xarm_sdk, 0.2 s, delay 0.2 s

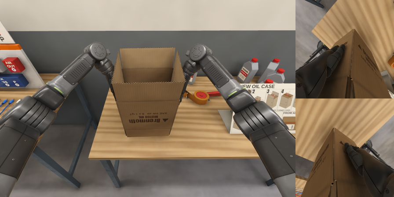R 577 -74 1061, -6 92 -39, -14 -40 -91, 28, tips 56 104 74, 27 142 99, 4 153 103, -18 144 99, -40 122 85. L 575 68 1068, -6 -92 -39, 13 -40 91, 31, tips 56 -104 74, 27 -145 95, 4 -155 101, -18 -145 97, -40 -123 86. Base. Head 0 43. Camera 77 0 1482, 72 0 -69, 0 -100 0
right.set_servo_cartesian([576.7, -73.6, 1060.8, -113.3, 8.7, -0.2])
right.set_gripper_position(251)
right.move_thumb(55.6, 103.9, 74.3)
right.move_index(26.8, 141.9, 99.0)
right.move_middle(4.4, 152.6, 102.9)
right.move_ring(-17.5, 144.1, 98.6)
right.move_little(-39.7, 122.5, 85.2)
left.set_servo_cartesian([574.8, 67.9, 1068.0, 113.4, 8.4, 0.1])
left.set_gripper_position(275)
left.move_thumb(55.6, -103.8, 74.2)
left.move_index(26.7, -144.7, 95.5)
left.move_middle(4.0, -154.8, 100.5)
left.move_ring(-17.8, -145.1, 96.7)
left.move_little(-39.9, -122.7, 85.7)
base.move(0.0, 0.0, 0.0)
head.move(-0.1, 43.5)

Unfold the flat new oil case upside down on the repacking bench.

right.set_servo_cartesian([576.2, -67.2, 1030.1, -111.4, 15.2, 0.3])
right.set_gripper_position(126)
right.move_thumb(56.3, 104.0, 74.4)
right.move_index(25.8, 140.0, 99.0)
right.move_middle(4.6, 146.0, 109.5)
right.move_ring(-17.5, 142.9, 99.7)
right.move_little(-40.1, 121.9, 85.9)
left.set_servo_cartesian([575.4, 59.1, 1036.1, 111.3, 14.5, -0.5])
left.set_gripper_position(145)
left.move_thumb(55.7, -103.7, 74.2)
left.move_index(26.9, -141.8, 98.8)
left.move_middle(5.1, -147.1, 108.2)
left.move_ring(-16.8, -139.1, 102.7)
left.move_little(-40.1, -122.2, 85.6)
base.move(-0.1, -0.1, 0.0)
head.move(-0.2, 43.5)
